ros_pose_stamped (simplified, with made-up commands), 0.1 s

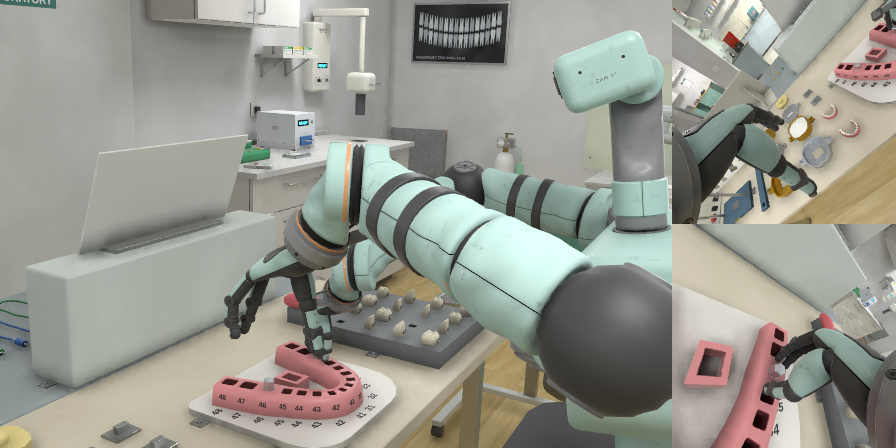R 548 -35 57, 0 3 -100, 83 -55 -2, 31, tips 13 15 105, 20 59 105, 5 58 105. L 348 371 267, 0 0 -100, -100 0 0, 81, tips 13 10 103, 18 -89 104, 3 -90 105. Base. Camera -62 947 556, 50 -84 -23, -86 -51 2
right_pose: {position: {x: 0.5481, y: -0.0350, z: 0.0567}, orientation: {x: -0.881, y: -0.473, z: -0.008, w: 0.013}}
right_gripper: {position: 0.0310}
right_thumb: {thumb_x: 0.0129, thumb_y: 0.0149, thumb_z: 0.1046}
right_index: {index_x: 0.0200, index_y: 0.0588, index_z: 0.1054}
right_middle: {middle_x: 0.0051, middle_y: 0.0582, middle_z: 0.1053}
left_pose: {position: {x: 0.3477, y: 0.3711, z: 0.2669}, orientation: {x: -0.707, y: 0.707, z: 0.000, w: 0.000}}
left_gripper: {position: 0.0806}
left_thumb: {thumb_x: 0.0127, thumb_y: 0.0103, thumb_z: 0.1033}
left_index: {index_x: 0.0178, index_y: -0.0890, index_z: 0.1043}
left_middle: {middle_x: 0.0034, middle_y: -0.0895, middle_z: 0.1052}
base: {forward: 0.0000, left: 0.0000, turn_left: 0.000}

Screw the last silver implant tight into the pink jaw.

right_pose: {position: {x: 0.5485, y: -0.0342, z: 0.0707}, orientation: {x: -0.881, y: -0.472, z: -0.010, w: 0.013}}
right_gripper: {position: 0.0329}
right_thumb: {thumb_x: 0.0143, thumb_y: 0.0158, thumb_z: 0.1050}
right_index: {index_x: 0.0205, index_y: 0.0584, index_z: 0.1053}
right_middle: {middle_x: 0.0050, middle_y: 0.0584, middle_z: 0.1057}
left_pose: {position: {x: 0.3478, y: 0.3721, z: 0.2665}, orientation: {x: -0.707, y: 0.707, z: -0.001, w: 0.000}}
base: {forward: 0.0000, left: 0.0003, turn_left: 0.000}
